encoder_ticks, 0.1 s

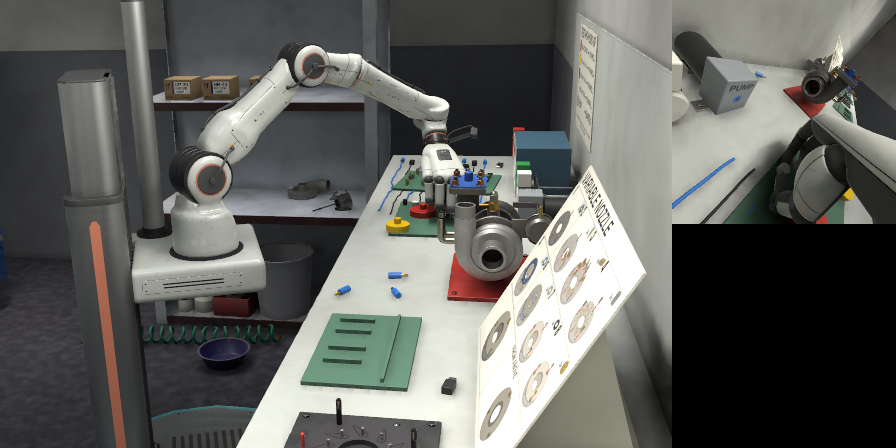R joints -21 45 73 -67 100 95, 687 84 828, -1 -6 -100, -6 -100 6, 7, tips 24 46 155, 25 87 157, 9 62 106, -14 57 94, -30 55 84. Torso joints 427. Base. Camera 27 -1835 1450, 17 94 -30, 98 -19 -3
1812,2557,2884,1283,3184,3127,7,24,46,155,25,87,157,9,62,106,-14,57,94,-30,55,84,427,0,0,2048

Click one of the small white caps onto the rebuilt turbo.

1812,2557,2884,1283,3184,3127,2,24,48,155,25,81,156,9,62,106,-14,57,94,-30,56,84,427,0,0,2048
